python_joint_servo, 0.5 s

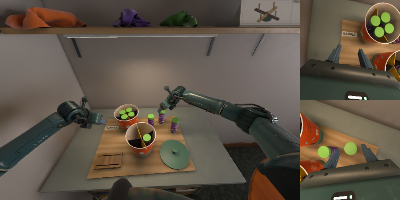R joints 63 44 -71 81 -115 59 12, 615 -236 155, 44 20 -87, 40 -92 0, 68. L joints 52 40 -55 102 -134 78 34, 553 170 191, 48 -14 -87, -28 -96 0, 53. Torso joints 485. Base. Camera 114 -20 628, 78 -19 -59, -23 -97 0
right.servo_j([1.102, 0.761, -1.234, 1.407, -2.002, 1.022, 0.216])
right.gripper.move(0.068)
left.servo_j([0.899, 0.695, -0.963, 1.785, -2.332, 1.353, 0.591])
left.gripper.move(0.053)
torso.move(0.485)
base.move(0.000, 0.000, 0.000)

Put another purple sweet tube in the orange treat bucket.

right.servo_j([1.069, 0.736, -1.244, 1.358, -2.014, 0.971, 0.190])
left.servo_j([0.899, 0.695, -0.963, 1.784, -2.332, 1.352, 0.590])
